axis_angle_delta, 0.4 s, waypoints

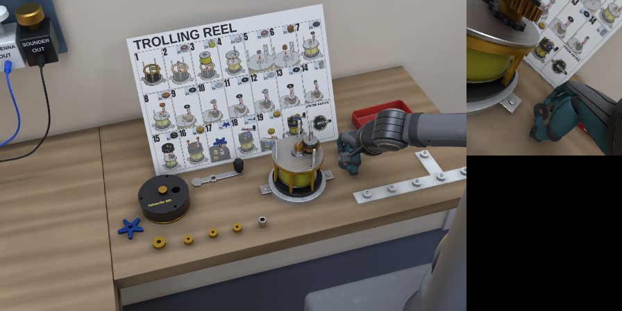R 515 -29 818, 0 9 -100, 100 0 0, 15, tips 14 19 91, 14 56 91, 5 37 61. Base. Camera -220 350 1658, 70 -13 -70, -23 -97 -6

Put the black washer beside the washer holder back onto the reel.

position: 0.0 0.0 -0.1; gripper: 0.0; thumb: 0.0 0.7 -0.2; index: 0.1 -0.8 -0.2; middle: 0.0 0.0 -0.6
base: 0.0 0.0 0.0
